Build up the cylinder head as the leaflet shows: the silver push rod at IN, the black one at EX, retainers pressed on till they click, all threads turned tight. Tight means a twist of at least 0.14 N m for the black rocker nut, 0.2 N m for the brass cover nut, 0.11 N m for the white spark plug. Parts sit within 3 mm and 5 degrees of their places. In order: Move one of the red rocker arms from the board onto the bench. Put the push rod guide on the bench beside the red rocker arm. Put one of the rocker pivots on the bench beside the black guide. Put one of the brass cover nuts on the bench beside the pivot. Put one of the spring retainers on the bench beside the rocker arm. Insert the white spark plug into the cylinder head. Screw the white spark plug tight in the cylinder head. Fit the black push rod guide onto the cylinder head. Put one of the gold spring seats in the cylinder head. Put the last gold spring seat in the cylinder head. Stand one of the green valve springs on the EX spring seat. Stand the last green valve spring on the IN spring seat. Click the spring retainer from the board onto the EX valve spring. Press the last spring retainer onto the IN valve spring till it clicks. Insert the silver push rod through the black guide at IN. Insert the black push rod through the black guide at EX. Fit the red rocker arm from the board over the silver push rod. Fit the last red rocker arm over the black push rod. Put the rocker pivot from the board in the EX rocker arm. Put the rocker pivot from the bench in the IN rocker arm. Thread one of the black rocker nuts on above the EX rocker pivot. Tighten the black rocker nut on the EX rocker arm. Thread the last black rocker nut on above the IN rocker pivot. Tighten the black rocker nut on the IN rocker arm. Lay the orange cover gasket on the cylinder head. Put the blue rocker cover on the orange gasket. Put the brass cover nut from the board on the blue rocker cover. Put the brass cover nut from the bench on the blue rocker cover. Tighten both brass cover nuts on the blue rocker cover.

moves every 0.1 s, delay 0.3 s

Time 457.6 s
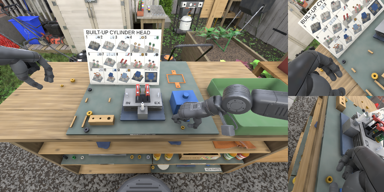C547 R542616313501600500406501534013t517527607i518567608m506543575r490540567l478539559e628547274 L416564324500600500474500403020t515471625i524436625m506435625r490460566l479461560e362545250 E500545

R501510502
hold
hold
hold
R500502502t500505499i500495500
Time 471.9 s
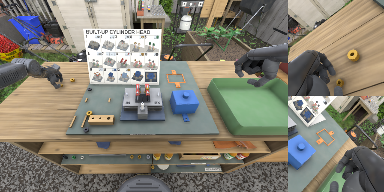C547 R580563323501600500474500597010t517529607i518564608m506544574r490540566l479539559e634542251 L371622385500600500518500402013t517473606i517433608m506457574r490460566l478461560e381555291 E500545

L495503505
hold
Lt500495500i500505500
hold
Li501505500
Lt500498500i501505500
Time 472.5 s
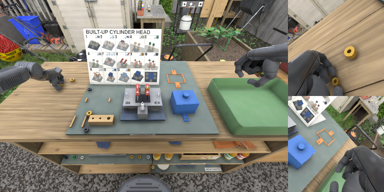C548 R580563323501600500474500597010t517529607i518564608m506544574r490540566l479539559e634542251 L371625385500600500518500402013t517473606i517433608m506457574r490460566l478461560e382557292 E500545

Li501505500
Lt500498500i500505500
Lt500499500i500501500
Lt500499498i500502498r500500499
Lt501496497i501505496m501500497r500500497l501500497
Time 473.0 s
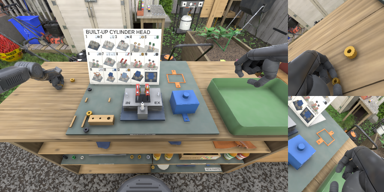C548 R580563323501600500474500597010t517529607i518564608m506544574r490540566l479539559e634542251 L371625385500600500518500402004t517468607i518441608m506457574r490460566l478461560e382557292 E500545

Lt501494497i501507496
Lm500500497r500500497
L496501505t500493497i501508497m500500497r500500497l501500497
Lm500500497r500500497
Lm500500497r500500497
